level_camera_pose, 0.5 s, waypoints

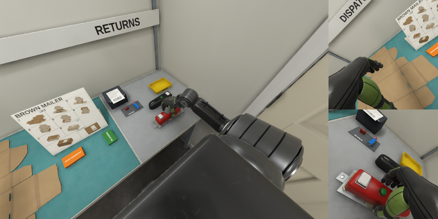R 24 550 413, -1 100 -1, -63 1 78, 60, tips 15 12 125, 21 86 126, 4 87 125, -12 88 122, -27 88 109. L -552 322 -93, 0 100 0, 62 0 -78, 96, tips 15 12 123, 21 -106 124, 4 -106 125, -13 -107 122, -28 -104 102. Base. Head -39 52. Camera 595, 0 78 62, 100 0 0
R506638353499600499437501578060t500500500i500500500m500500500r500500500l500500500 L362581227500600500562500422096t500500500i500500500m500500500r500500500l500500500 B500500500 E500500

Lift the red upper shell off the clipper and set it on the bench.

R506639353499600499438500578063t500496499i500500499m500498500r500498500 B500500501 E501500
